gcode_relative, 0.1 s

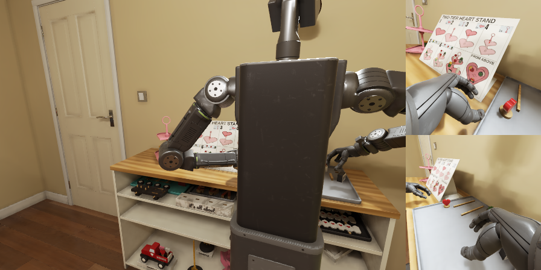R 389 -212 120, -25 49 -83, 86 51 5, 40, tips 13 13 105, 20 65 106, 5 66 105, -8 34 55, -18 33 50. L 369 154 68, 64 -46 -62, -59 -81 -1, 30, tips 13 -18 104, 20 -61 106, 5 -61 106, -8 -34 56, -18 -33 50. Base. Camera -624 -18 463, 90 38 -22, 39 -92 -2

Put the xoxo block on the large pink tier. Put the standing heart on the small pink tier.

T1 G91 G1 X0.0 Y0.0 Z0.0 A0.0 B0.0 C0.0 S39.7
T2 G91 G1 X0.0 Y0.0 Z0.0 A0.0 B0.0 C0.0 S29.9
M100 (base) 0.0 -13.2 0.0
